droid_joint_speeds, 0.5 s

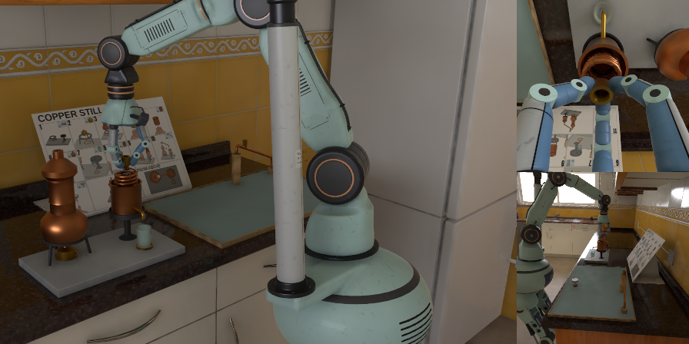R joints -29 17 93 -2 64 -29, 432 236 212, -1 1 -100, 51 86 0, 15, tips 0 -19 146, 15 8 146, -9 5 144. Torso joints 302. Base. Camera -725 958 630, 67 -68 -31, -70 -71 3

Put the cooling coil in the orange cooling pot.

[0.00, 0.05, 0.07, 0.00, -0.12, 0.00, 1.00, 0.000, -0.003, 0.001, -0.001, 0.002, 0.002, 0.008, -0.002, -0.006, 0.000, 0.000, 0.000, 0.000]
